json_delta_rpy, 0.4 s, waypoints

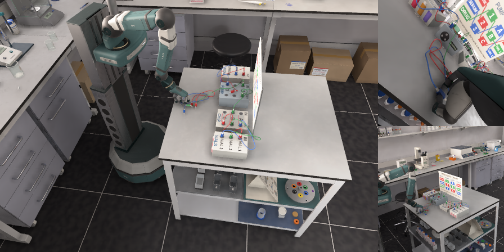R 431 8 -3, 3 -14 -99, 98 19 0, 2, tips 18 34 106, 18 57 108, 6 44 65. Base. Camera 1007 -1030 1173, -30 58 -76, 91 41 -5

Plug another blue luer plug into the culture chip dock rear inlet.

{"arm": {"position": {"x": 0.4, "y": 0.8, "z": -0.7}, "rotation": {"roll": -0.1, "pitch": 0.0, "yaw": -0.1}, "grip": 0.15, "thumb": {"thumb_x": 0.0, "thumb_y": -7.0, "thumb_z": 1.0}, "index": {"index_x": -1.0, "index_y": 11.0, "index_z": 0.0}, "middle": {"middle_x": 0.0, "middle_y": -0.3, "middle_z": 7.9}}}
